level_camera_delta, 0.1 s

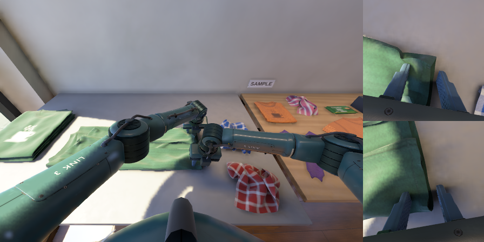R 78 525 324, -9 99 14, 100 9 0, 42. L 62 522 516, 0 93 37, 100 -1 2, 45. Base. Head 0 41. Camera 1341, 0 66 75, 100 0 0

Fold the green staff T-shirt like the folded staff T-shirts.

R499503501 L500502500500500500499 B500500500 E500500
